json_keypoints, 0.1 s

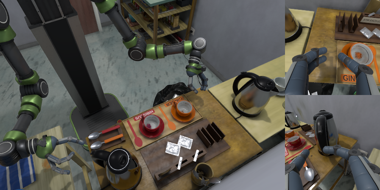R 552 -190 170, 73 61 -30, 64 -77 0, 70, tips 0 -66 145, 12 -11 131, -12 53 148. L 549 518 126, 69 -8 -72, -11 -99 0, 27, tips 0 23 146, 12 -21 147, -12 -21 146. Base. Camera 895 -50 865, -52 30 -80, 53 85 -3
{"right": {"points": [464.2, -263.4, 205.9, 523.0, -155.1, 170.5, 581.0, -224.4, 170.1], "thumb": [0.0, -66.3, 144.9], "index": [11.5, -11.0, 130.9], "middle": [-11.5, 53.5, 148.1]}, "left": {"points": [466.9, 526.9, 212.7, 546.9, 494.5, 126.0, 551.9, 541.1, 125.9], "thumb": [0.0, 22.5, 145.9], "index": [11.5, -21.4, 146.6], "middle": [-11.5, -21.3, 146.1]}, "base": [0.0, 0.0, 0.000]}

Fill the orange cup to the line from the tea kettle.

{"right": {"points": [464.3, -263.4, 205.7, 516.3, -146.9, 170.5, 588.0, -232.4, 170.0], "thumb": [0.0, -85.6, 138.8], "index": [11.5, -14.9, 123.5], "middle": [-11.5, 64.2, 147.7]}, "left": {"points": [467.0, 527.0, 212.6, 546.9, 494.5, 125.9, 551.9, 541.2, 125.8], "thumb": [0.0, 23.1, 145.9], "index": [11.5, -20.9, 146.6], "middle": [-11.5, -21.4, 146.1]}, "base": [0.0, -0.1, 0.000]}
